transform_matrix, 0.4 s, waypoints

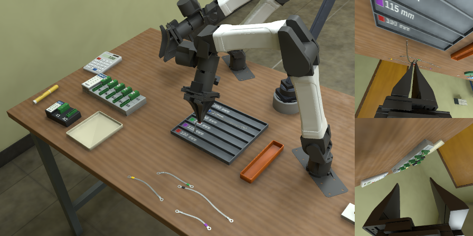R 358 -304 114, 92 14 -37, -2 95 31, 75. L 344 86 115, 40 35 -85, -67 74 -1, 5. Camera 610 959 878, -17 -75 -64, -96 28 -8
right matrix: -0.394 -0.024 0.919 0.358 0.276 0.950 0.143 -0.304 -0.876 0.310 -0.368 0.114; gripper: 0.075
left matrix: -0.625 -0.671 0.399 0.344 -0.571 0.741 0.352 0.086 -0.532 -0.008 -0.847 0.115; gripper: 0.005

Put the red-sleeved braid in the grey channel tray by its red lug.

right matrix: -0.394 -0.024 0.919 0.358 0.276 0.950 0.144 -0.304 -0.876 0.310 -0.368 0.114
left matrix: -0.623 -0.673 0.399 0.343 -0.573 0.740 0.354 0.088 -0.533 -0.008 -0.846 0.105; gripper: 0.000
